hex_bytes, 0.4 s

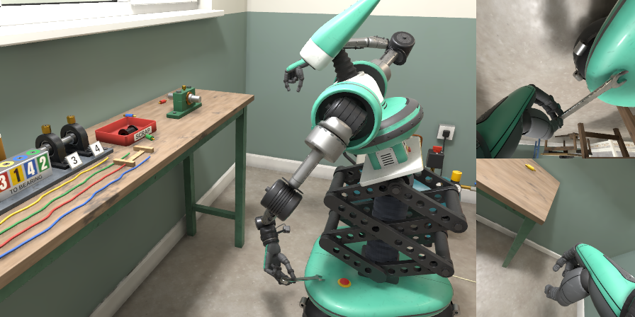R 247 396 1676, 4 100 -2, -85 5 52, 17, tips 15 24 125, 15 69 125, 6 44 75, -10 40 67, -21 39 60. L 193 905 1045, 55 8 -83, 32 -94 12, 0, tips 16 -41 123, 24 -55 126, 7 -55 125, -10 -43 56, -22 -42 51. Base. Camera 1227, 0 40 92, 100 -1 0

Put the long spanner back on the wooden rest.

800800800800800800D3A8008008008008008008008008008008008008008008007569597E48017D058FFFF800800800800800800800800800800800800800800800800800800
